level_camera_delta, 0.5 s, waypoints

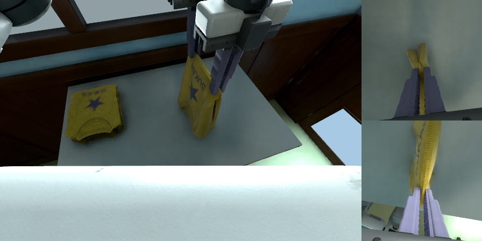R 89 243 233, 0 100 0, 94 0 34, 8. L 39 243 374, 0 100 0, 94 0 34, 8. Base. Head 0 60. Camera 1256, 0 87 50, 100 0 0

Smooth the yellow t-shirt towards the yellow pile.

R493463501500492499499 L483464496500491500501 B500500500
